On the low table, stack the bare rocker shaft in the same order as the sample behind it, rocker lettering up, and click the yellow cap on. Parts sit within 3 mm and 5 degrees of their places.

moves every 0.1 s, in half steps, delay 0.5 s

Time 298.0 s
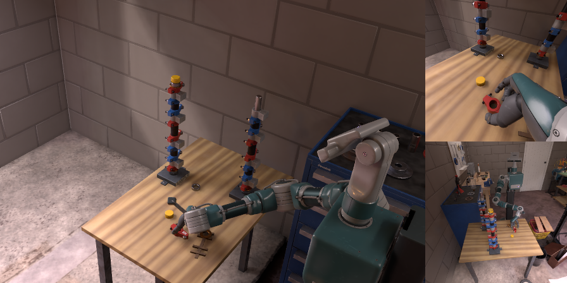C535 R486805553454587521541500591035t515512625i515580626m506543574r490540566l479539560e576755545

R501502498t500503500i499497500
R501504498t500508500i499492500
Rt500512500i500488500
Rt500511500i500487500
Rt500510500i500493500
Rt500499499i500497499
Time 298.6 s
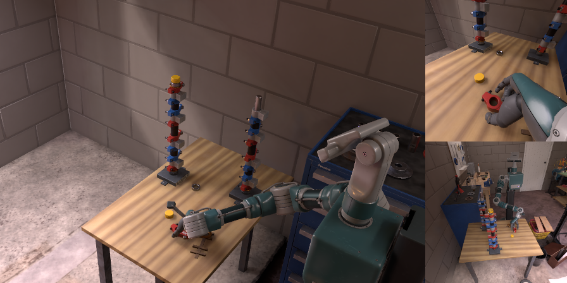C535 R486807553455587521542500591034t515513624i515581626m506543574r490540566l479539560e576756544

Rt501507498i502489497m500500499r500500499l500501499
Rt501516495i503481494m500500497r500500497l501500497
Rt502523494i503478493
Rm500500497r500500497l501500497
Rt502523494i503478493m500500497r500500497l501500497
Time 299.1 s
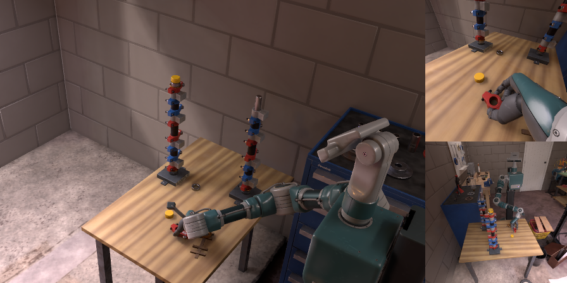C535 R486808553455587521542500591018t515523625i515570626m506543574r490540566l479539560e576757543

R501494498m500500497r500500497
R502478501500496500500m500500497r500500497l500500498
R503458505500490500500
R508434517500480500500m500500497r500501497l500501498
R513416530500472500500e543456557
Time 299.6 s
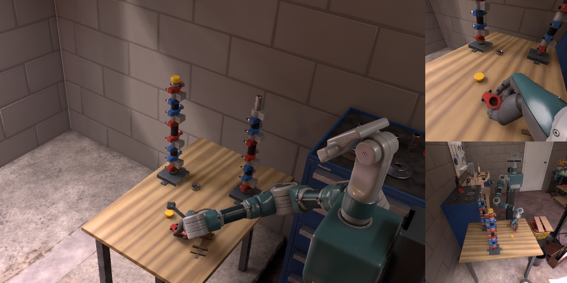C535 R486808553455587521542500591017t515523624i515567625m507543570r490540563l479539556e576757543

R517404544501468502500e553446564
R520404549500468500500m500501498r499501499l500501499e559444559
R521404551500470500500e559444551
R521402553500472500500e558444545
R523404554500472500500m500501499r500501499l500501499e558446538
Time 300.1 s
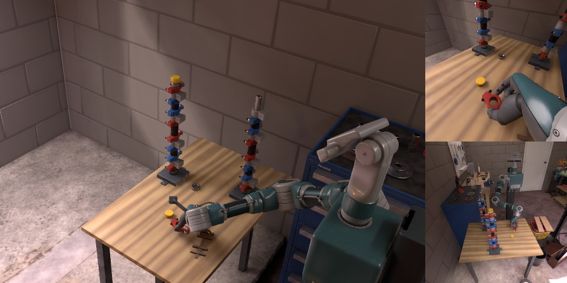C535 R487797556453587516532500595017t515523624i515567625m507543566r491540558l479540553e582751552

R525404554502472501500e559444534
R527406555502472501500e559446528
R527406553500472500500r500501499e556446523
R529406553500472500500
R531406554500474500500
